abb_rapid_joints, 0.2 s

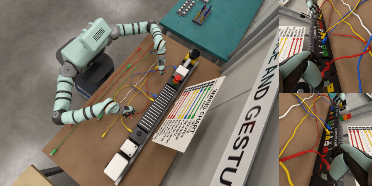R joints 100 77 -55 104 106 -73 4, 649 -202 90, 37 -20 -91, 47 88 0, 1, tips 14 29 89, 16 48 91, 6 38 53. L joints 90 73 -41 104 104 -81 7, 647 205 91, 37 19 -91, -48 88 -1, 1, tips 13 -29 90, 16 -47 92, 5 -38 53. Torso joints 70. Base. Camera 778 -371 1025, -17 33 -93, 81 58 6
T_ROB_R: MoveAbsJ [100.0,77.2,-55.2,103.6,105.5,-72.6,3.9], vmax, fine, tool0;
T_ROB_R: g_MoveTo 1.3;
T_ROB_R: Set_thumb [13.7,28.9,89.1];
T_ROB_R: Set_index [15.9,48.1,91.1];
T_ROB_R: Set_middle [5.5,37.5,52.9];
T_ROB_L: MoveAbsJ [90.4,73.2,-40.7,103.7,104.2,-81.4,6.6], vmax, fine, tool0;
T_ROB_L: g_MoveTo 1.3;
T_ROB_L: Set_thumb [13.5,-28.6,89.5];
T_ROB_L: Set_index [15.6,-47.5,91.8];
T_ROB_L: Set_middle [5.5,-37.7,52.6];
Set_torso [69.6];
Set_base [0.0,0.0,0.0];

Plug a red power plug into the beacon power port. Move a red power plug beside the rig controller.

T_ROB_R: MoveAbsJ [100.6,69.4,-54.0,98.2,110.4,-73.0,-8.0], vmax, fine, tool0;
T_ROB_R: g_MoveTo 0.0;
T_ROB_R: Set_thumb [16.6,42.1,82.4];
T_ROB_R: Set_index [18.2,34.7,82.2];
T_ROB_R: Set_middle [5.6,37.1,53.2];
T_ROB_L: MoveAbsJ [90.3,68.6,-39.0,98.3,111.1,-81.6,-8.7], vmax, fine, tool0;
T_ROB_L: g_MoveTo 0.0;
T_ROB_L: Set_thumb [16.4,-43.7,81.4];
T_ROB_L: Set_index [18.6,-32.1,81.5];
Set_base [0.1,0.0,0.0];
